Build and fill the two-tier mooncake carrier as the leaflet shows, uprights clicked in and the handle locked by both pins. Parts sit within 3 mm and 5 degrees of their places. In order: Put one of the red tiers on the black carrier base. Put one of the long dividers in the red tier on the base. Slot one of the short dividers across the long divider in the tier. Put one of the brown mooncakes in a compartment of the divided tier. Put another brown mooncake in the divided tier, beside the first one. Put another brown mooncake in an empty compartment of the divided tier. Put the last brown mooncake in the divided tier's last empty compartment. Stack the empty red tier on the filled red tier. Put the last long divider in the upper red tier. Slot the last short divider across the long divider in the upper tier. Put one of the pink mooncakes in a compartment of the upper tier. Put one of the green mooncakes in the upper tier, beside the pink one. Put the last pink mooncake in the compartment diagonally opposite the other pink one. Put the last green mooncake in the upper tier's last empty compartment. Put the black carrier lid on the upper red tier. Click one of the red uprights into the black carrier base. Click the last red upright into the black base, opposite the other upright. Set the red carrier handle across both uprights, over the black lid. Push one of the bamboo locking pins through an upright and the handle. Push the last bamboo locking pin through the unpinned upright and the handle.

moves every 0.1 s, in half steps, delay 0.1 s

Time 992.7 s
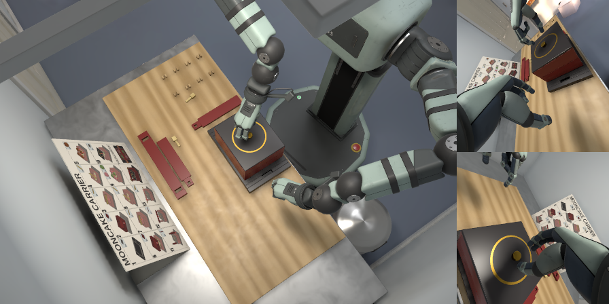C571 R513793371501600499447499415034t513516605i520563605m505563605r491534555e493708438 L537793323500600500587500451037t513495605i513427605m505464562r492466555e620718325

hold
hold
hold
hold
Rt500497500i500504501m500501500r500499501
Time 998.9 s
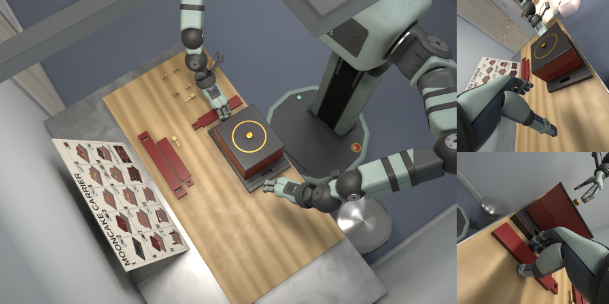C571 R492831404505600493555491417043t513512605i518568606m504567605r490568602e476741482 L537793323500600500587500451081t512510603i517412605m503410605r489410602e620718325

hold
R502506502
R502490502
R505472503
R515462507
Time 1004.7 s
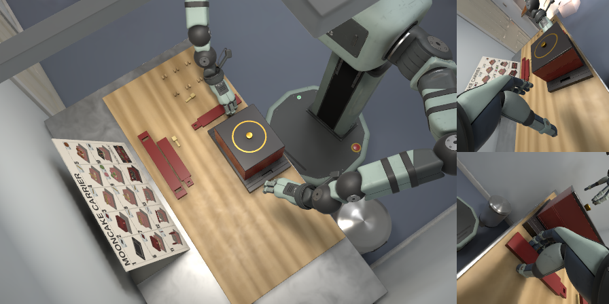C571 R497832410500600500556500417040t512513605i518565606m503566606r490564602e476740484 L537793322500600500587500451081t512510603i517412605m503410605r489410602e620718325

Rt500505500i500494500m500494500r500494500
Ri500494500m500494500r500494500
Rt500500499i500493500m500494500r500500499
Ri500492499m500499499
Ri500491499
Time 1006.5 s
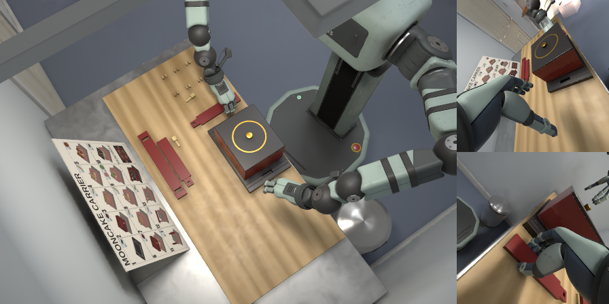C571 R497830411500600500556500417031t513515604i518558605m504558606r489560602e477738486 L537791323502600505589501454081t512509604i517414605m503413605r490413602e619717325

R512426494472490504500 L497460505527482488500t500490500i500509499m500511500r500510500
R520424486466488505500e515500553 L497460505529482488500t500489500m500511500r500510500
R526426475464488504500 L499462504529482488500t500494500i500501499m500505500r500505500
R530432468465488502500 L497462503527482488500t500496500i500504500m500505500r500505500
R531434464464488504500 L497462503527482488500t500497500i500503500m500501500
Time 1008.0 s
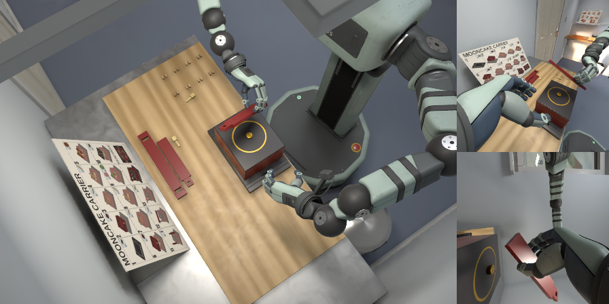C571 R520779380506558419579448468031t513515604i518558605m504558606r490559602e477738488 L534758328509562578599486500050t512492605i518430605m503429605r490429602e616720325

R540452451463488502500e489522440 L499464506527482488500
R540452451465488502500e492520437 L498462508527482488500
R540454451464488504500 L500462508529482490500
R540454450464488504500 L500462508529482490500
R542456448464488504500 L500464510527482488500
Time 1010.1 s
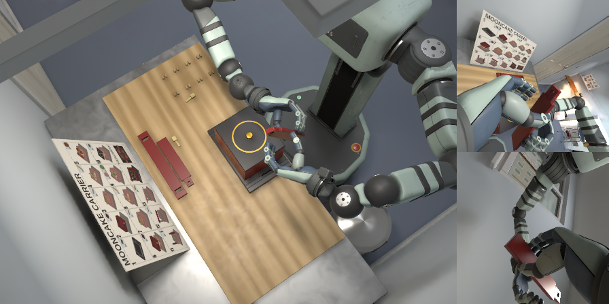C571 R541755353524501403583448520031t513514604i518558605m504558605r490558602e478748453 L530733339478501598585451519050t512492605i518430605m503429605r490429602e628735321

hold
hold
L503508495514496503500
L505516489525494506500
L502512498520496504500
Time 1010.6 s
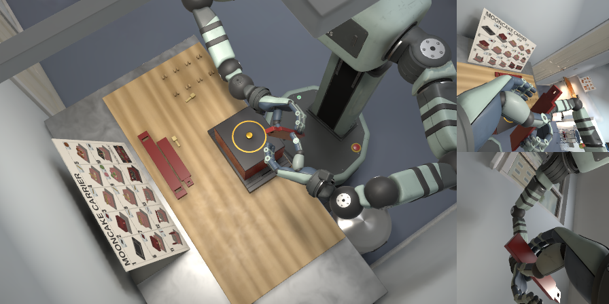C571 R541755353524501403583448520031t513514604i518558605m504558605r490558602e478748453 L530735338476490596585450516050t512492605i518430605m503429605r490429602e630740321

L498500518
L493496529
L493496529
L495496523
Rt500518496i500490498r500499500 L496496518
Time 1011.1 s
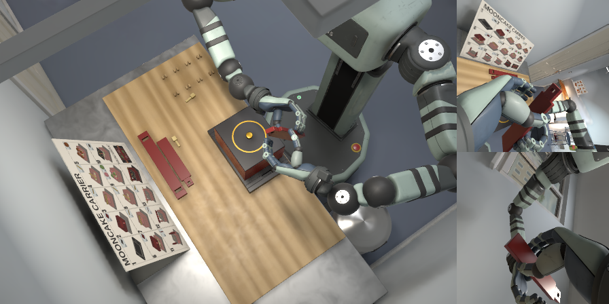C571 R541755353524501403583448520031t513514604i518558605m504558605r490558602e478748453 L529734343476488596586451516050t512492605i518430605m503429605r490429602e631742321

hold
hold
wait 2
Lt500497500i500504500m500503500r500504500
L501498504t500495500i500506500m500505500r500505500
Lm500505500r500505500
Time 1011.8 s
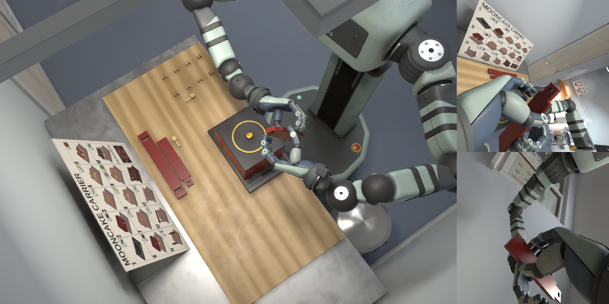C571 R541755353524501403583448520031t513514604i518558606m504558605r490558602e478748453 L529734344476488596586451516047t512490605i517432605m503431605r490431602e631742321

Lt500496500i500505500m500505500r500505500
Lt500496500i500505500m500505500r500505500
Lt500496500m500505500r500505500
Lt500496500i500504500m500505500r500505500
Lt500501500i500499500m500505500r500505500
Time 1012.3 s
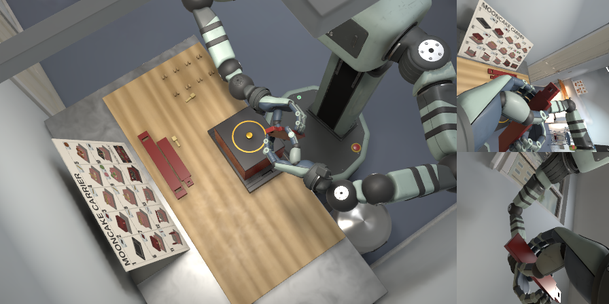C571 R541755353524501403583448520031t513514604i518558606m504558605r490558602e478748453 L529734344476488596586451516034t513485605i517439605m503438605r490439602e631742321

Lt500497499i500501500m500501500r500501500
Lt501489498i500504499m500501499r500501500
Lt501481496i500508498m500502498r500502500
Lt501482496i500509498m500504498r500503499
Lt501482496i500509498m500506499
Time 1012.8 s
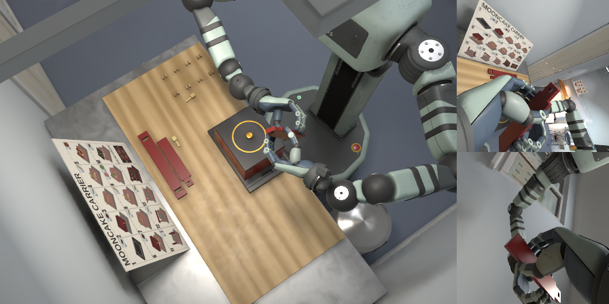C571 R541755353524501403583448520031t513515604i518558606m504558605r489558602e478748453 L529734344476488596586451516031t513483604i518440605m503440605r489440602e631742321

Rm500492497r500498500 Lt501483496
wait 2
Rt500509499i500495499m500496499r500499500
Rt500501500i500499500m501500500r500501500
Rt500499500i500501500m500501500
Rr500501500
Rt500499500i500501500m500501500r500502500
Ri500501500m500501500r500502500
Rt500495500i500505500m500505500r500506500
Rt500494500i500510499m500508500r500509500
Rt500497500i499508499r500508500
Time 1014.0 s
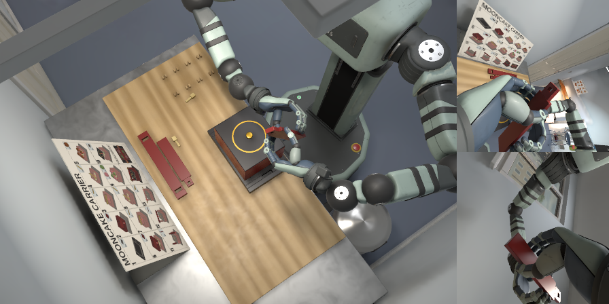C571 R541755353524501403583449520043t513509604i518565606m504564606r489564602e478748453 L529734344476488596586451516031t513483604i518440605m503440605r489440602e631742321

hold
Rt500502500
Rt500502500
R498498516i500499500 L502500498
R491498539 L504500491
R482502553505504497500 L505514485500496502500
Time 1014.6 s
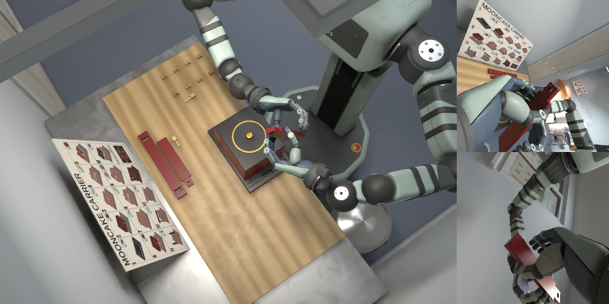C571 R540755354524501403583448520046t513510604i517569605m504568606r489569602e477748457 L529734343476488596586451515031t513483604i518440605m503440605r489440602e631742321

R474510552518512494500e490496565 L505540485500492508500
R470514544527516490500 L507566489501486515500
R467518540529518488500 L504584493500482516500
R465520535529518490500 L504596493500480518500
R464520535529516490500 L503600495501480521500
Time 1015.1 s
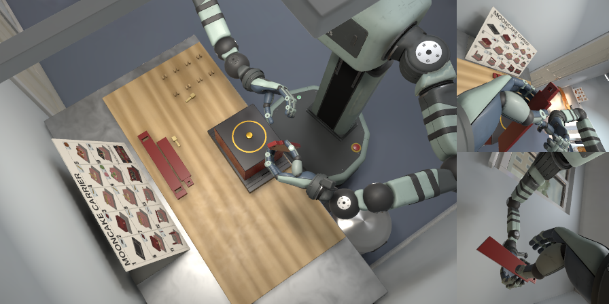C571 R532759367512519403580440499046t513510604i517568605m504568605r489569602e475745475 L529750339467485593588460525031t513483604i518440605m503440605r489440602e638752324

R464518535529516490500 L503600497501480521500e513560515
R463520537529518488500 L502600498502480519500e508564518
R463520537529518488500 L502598498502480519500
R464520535529518490500 L502598498500480518500
R464520533531516490500 L502588498500484516500
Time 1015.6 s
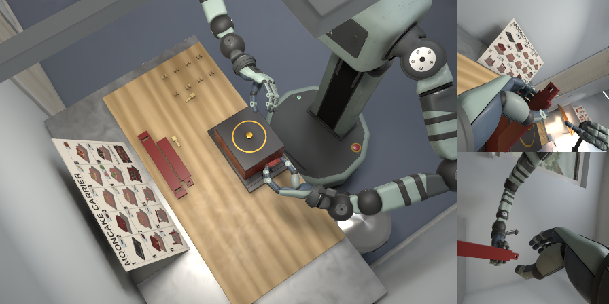C571 R521766376500545410571437469046t513510604i517568605m504568605r489569602e477740490 L529777337454476585588477541031t513483604i518440605m503440605r489440602e641768329

R464520533529516488500 L502568502501488513500
R462520532529518488500 L502542502501492506500
R464522533529518490500 L502516502
R464520533529518490500
R464522533531518489500
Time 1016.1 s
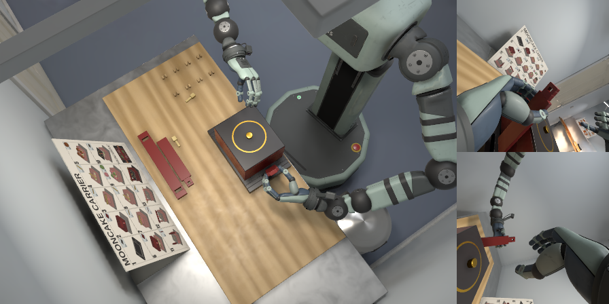C571 R511773385493568427558443442046t513510604i517568605m504568605r489569602e481737501 L529790336449472581586483548031t513483604i518440605m503440605r489440602e639775331

R464522533531518489500
R462522532529518490500
R462522531529516490500
R464522531529516490500
R464522531529518490500
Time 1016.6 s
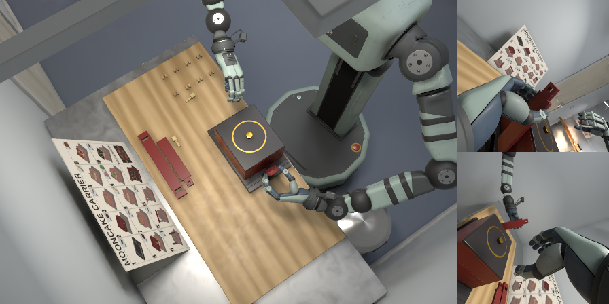C571 R500780394490586450542458419046t513510604i517568605m504568605r489569602e484734506 L529790336449472581586483548031t513483604i518440605m503440605r489440602e639775331

R464522531529518488500
R464524531529518488500
R463526529531518490500 Lt500483496m501506498
R463526529531516490500
R465526529529516490500
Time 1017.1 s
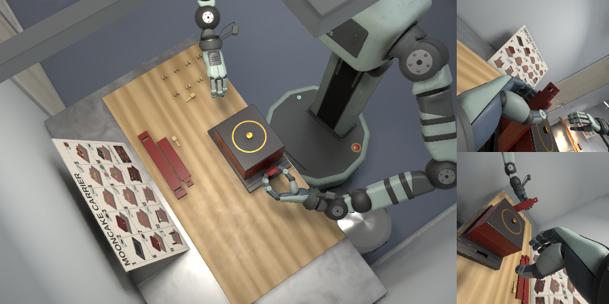C571 R489787403493597478523480405046t513510604i517568605m504568605r489569602e483731505 L529790336449472581586483548031t513483604i518440605m504440605r489440602e639775331

R467526528527518490500e492492482
R470528526526516492500e490496473
R479522520520512492500e491496475 L502500502
Re496494489
R500500502502502500500
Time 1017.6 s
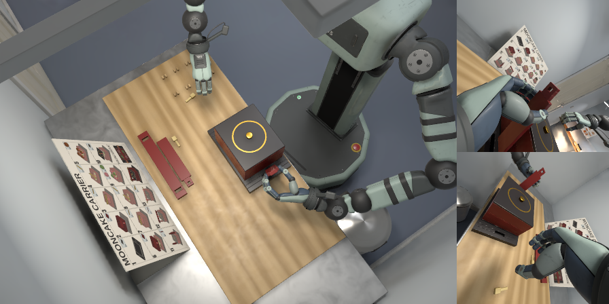C571 R482794410500600500509500400046t513510604i517568605m504568605r489569602e482729501 L529790336449472581586483548031t513483604i518440605m504440605r489440602e639775331

hold
hold
hold
L500498500
L500498498
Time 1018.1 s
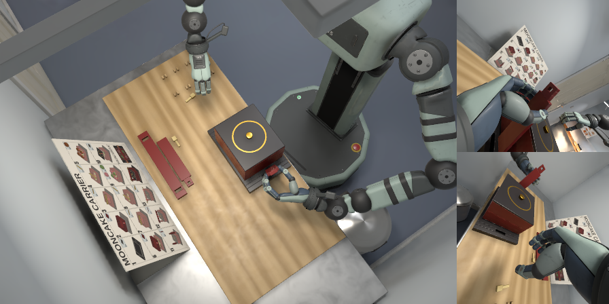C571 R482794410500600500509500400046t513510604i517568605m504568605r489569602e482729500 L529790336449472581586483548031t513483604i518440605m504440605r489440602e639775331

hold
L502498500
hold
hold
L500510502501502504500
L497520503502502509500
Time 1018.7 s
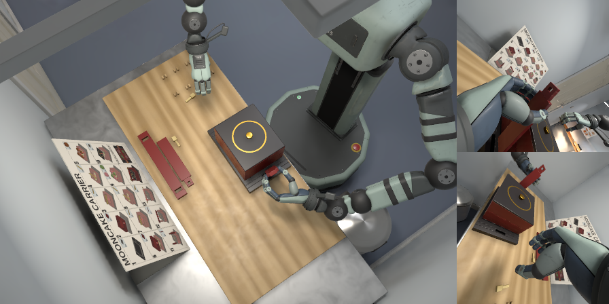C571 R482794410500600500509500400046t513510604i517568605m504568605r489569602e482729500 L529791336451470582587484547031t513483604i518440605m504440605r489440602e638776331

L498522502501502506500
L500516498
L501510496
L500508492
L497504485
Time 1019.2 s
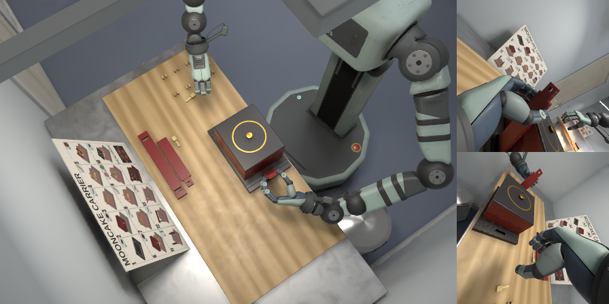C571 R482794410500600500509500400046t513510604i517568605m504568605r489569602e482729500 L528795335452469582588486546031t513483604i518440605m504440605r489440602e635779332

L496502483
L495500485
L500500492500500502500
L509498506492496508500
L518496520483494513500t498483496i499509498m500505498r501503499
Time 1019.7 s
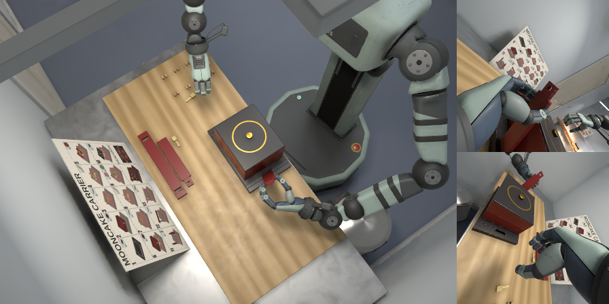C571 R481794409500600500509500400046t513510604i517568605m504568605r489569602e482729500 L527796332452470582587489547031t514484604i518440605m504440605r489441602e633780333

L519496535475494513500
L515496542469494510500e522492501
L503496540473496500500
L493498533477500491500
L487498532480500487500
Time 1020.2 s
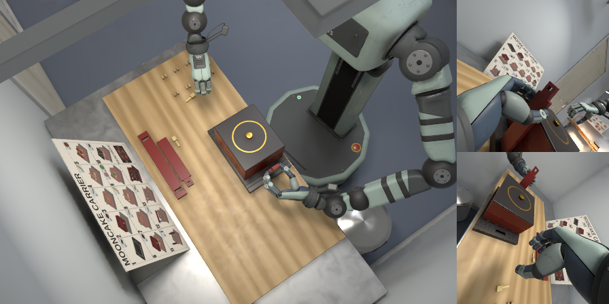C571 R482794410500600500509500400046t513510604i517568605m504568605r489569602e482729500 L529795342449490586586504551031t513484604i517440605m504440605r490441602e638776332

L489498530482500488500
L495500521487500493500
L502500511
hold
hold
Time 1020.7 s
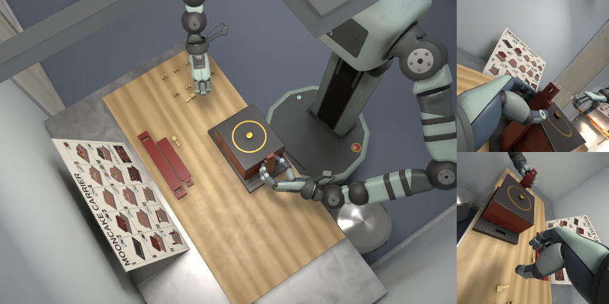C571 R482794410500600500509500400046t513510604i517568605m504568605r489569602e482729500 L528796346449499586586504551031t512484604i517440605m504440605r490440602e639773330

Lr500502500
hold
Ri500501500
Rt513505501i501509500m500504501r500501500
Rt535525495i502524496m500515501r500510501
Rt544544481i504542484m500536497r498528497
Rt531558467i504539479m500547487r497543486
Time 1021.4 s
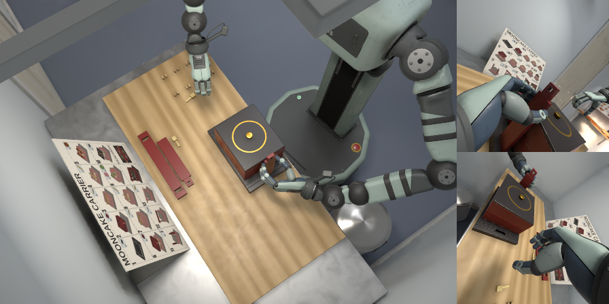C571 R482794410500600500509500400047t538523604i519586603m504579607r489575603e482729500 L528796346449498586586504551031t512484604i517440605m504440605r490440602e639773330

Rt502556462i502522485m500539483r497537483
Rt487537475i501509492m500520487r498519488
Rt488515490i501504496m500509492r499508493
Rt495501501i498495505m500499500
Rt496490507i492469520m499464515r500482511
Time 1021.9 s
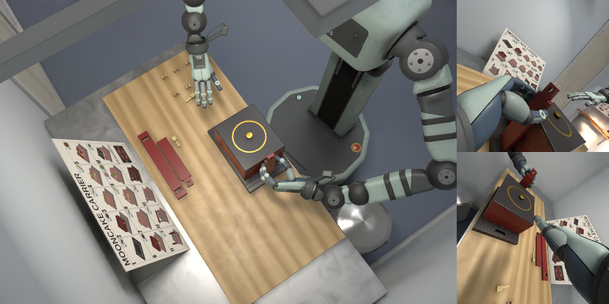C571 R482794409500600500509500400024t551585564i522618584m504625590r486618586e482729500 L528796346449498586586504551031t512484604i517440605m504440605r490440602e639773330

Rt491478510i492441523m500425503r503443513
Rt481468507i496434512m502422471r505421484
Rt473463496i499456502m502452461r505440460
Ri500481498r503473462
Rt488486497i500494499r501495482
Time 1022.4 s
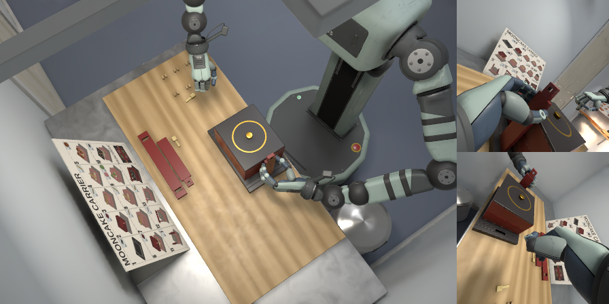C571 R482794410500600500509500400000t527548571i514547607m505538570r491535568e482729500 L528796346449498586586504551031t512484604i517440605m504440605r490440602e639773330

Rt496496498m500499495r500499494
R502498500t498498499i500497499r500500496
R511494488i500496499
R522488474500498500500 L502500500500498502500
R536480457t499499500i500499500
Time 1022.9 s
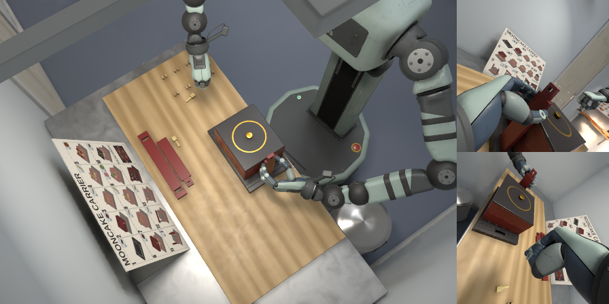C571 R484793407500600500509500400000t518538568i514541605m505536563r492533556e481727498 L528796346448498586585505552031t512483604i517440605m504440605r490440602e639773330

R546474441
R555470430500498500500 L502500500
R558468425e493470414
R558468423500498500500
R560470423
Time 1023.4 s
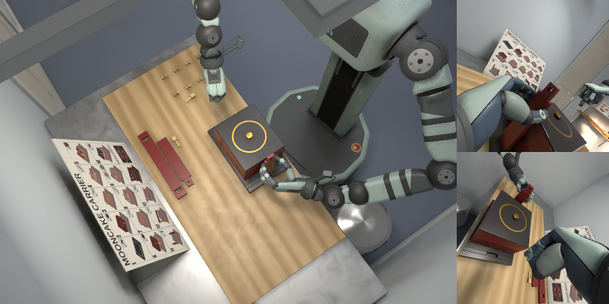C571 R496786390500600501511501401000t518537568i514540605m505536563r492533556e479718477 L528796346448498585585505552031t513483604i517440605m504440605r490440602e639773330

R560468423
R560470423498498500500
R560472425
R558472425500498500500e530482412
R558474423500498500500e534488411
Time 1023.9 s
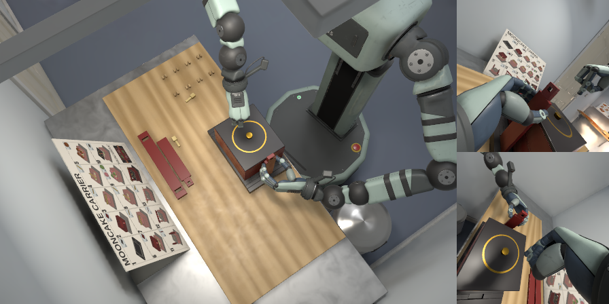C571 R512779369500600501512501401000t518537568i514540605m505536563r492533556e485710453 L528796346448498585585505552031t513484604i517440605m504440605r490440602e639773330

R560480423
R560488425498498500500
R555498430
R535518454
R515534481500498502500
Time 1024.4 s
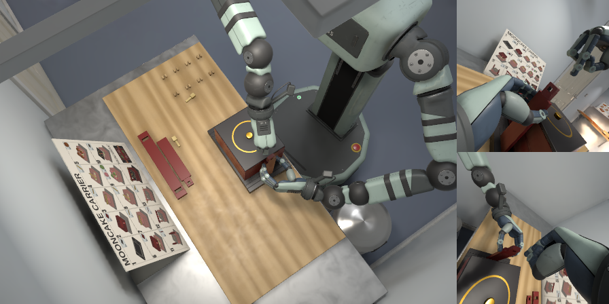C571 R528776348500600501514501401000t518537568i514540605m505536563r492533556e496709432 L528796346448498585585505552031t513484604i517440605m504440605r490440602e639773330

R502526498
R499508504498500500500
hold
hold
hold
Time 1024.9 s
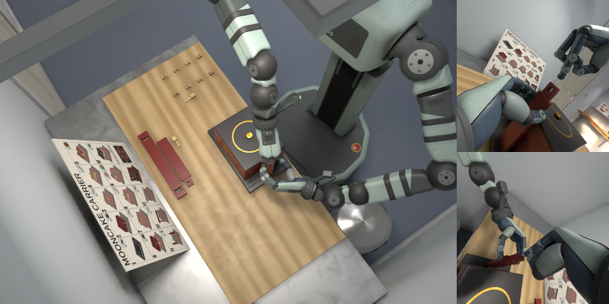C571 R528781347500600500514500401000t518537568i514540605m505536563r492533556e496711431 L528796346448498585585505552031t513484604i517440605m504440605r490440602e639773330

hold
hold
R499500506
hold
hold
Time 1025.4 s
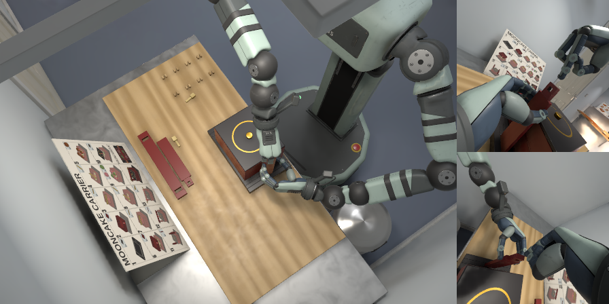C571 R528781347500600500514500401000t518537568i514540605m505536563r492533556e496711431 L528796346448498585585505552031t513484604i517440605m504440605r490440602e639773330

Lt499484497i501509499m499505499r500503499
hold
R502504502
R500516502
R500522502
R500520502
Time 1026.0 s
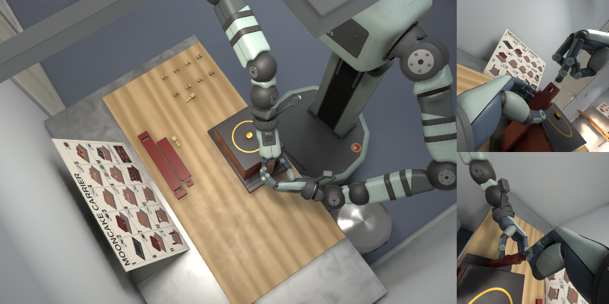C571 R528784347500600501514500401000t518537568i514540605m505536563r492533556e495712430 L528796346448498585585505552031t513484605i518440605m503440605r490440602e639773330

R500514502e495518495
R499518506
R499522506
R499526506
R498528508i500503501
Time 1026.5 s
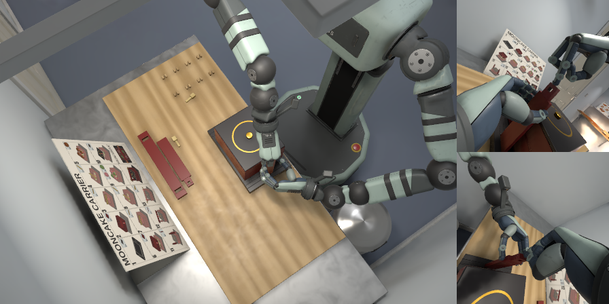C571 R529785346500600499514499401000t518537568i515536603m505536563r492533556e495714430 L528796346448498585585505552031t512484605i518440606m502440605r490440602e639773330

R498530510i499503501
hold
Ri499504502
Ri499505502
Ri499506502
Ri499508503
Ri498511503
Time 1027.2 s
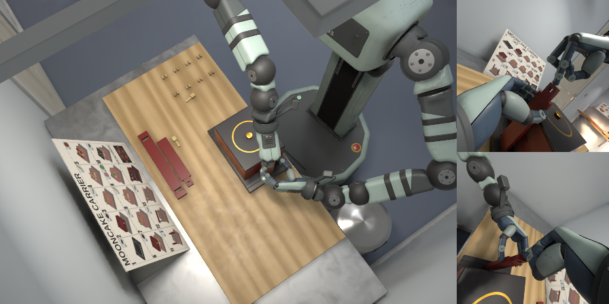C571 R529785346500600498514498401000t518537568i515536603m505536563r492533556e495714430 L528796346448498585585505552031t512484605i518440606m502440605r490440602e639773330

hold
R498526510i498511503 Lt499487497i500507498m501504499r500502500
R498516510i498512504 Lt499490498i500505498m501503499
R498506508i498512504 Lt500491499i500504499
R500496508i498510503 Lt500493499m501502499
R501486506i499509502 L500496502t500494499i500504500r500501500
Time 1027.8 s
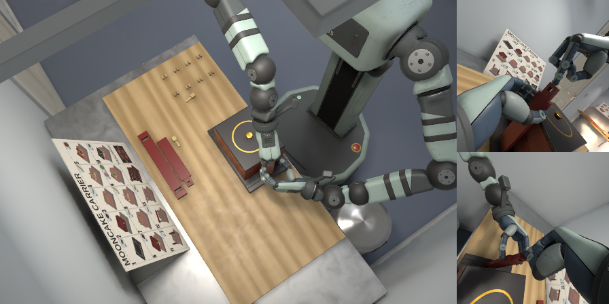C571 R528784346500600500514500401000t518537568i514542605m505536563r492533556e495713430 L528796346448498585585505552032t512484605i518439605m503440605r490440602e639773330

R501474504i499505501 L499494504i500503500m500502500
R501474504i500497499 L501490504t500494499m500501500
Ri501491497 L501490504
Ri501493498 L499492504
Ri500498500
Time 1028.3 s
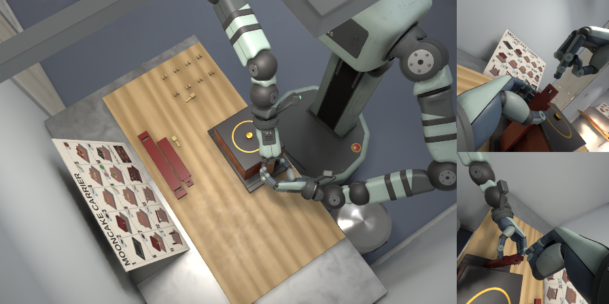C571 R528780347500600500514500401000t518537568i514542605m505536563r492533556e496711431 L528795346448498585585505552033t511485604i518439606m503439605r490440602e639772330

Ri500499500 Lt503495500
L501496504
hold
Lt501497500i500501500m500501500
Lt499500500i500501500m500501500r500501500
Lt499501500i500499500m500499500r500499500
hold
Lt500501500i500499500m500498500r500498500
Lt500502500i500498500m500498500r500498500
